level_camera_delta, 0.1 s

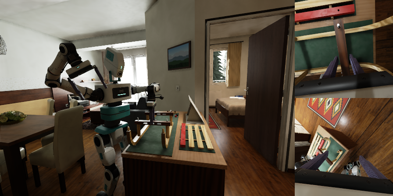R -303 58 757, 40 91 10, -89 42 -19, 128. L 24 337 1047, 0 100 1, -26 0 -97, 46. Base. Camera 504, -1 14 99, 100 5 0

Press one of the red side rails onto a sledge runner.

R500500500 L508475503500495501500 B500500500
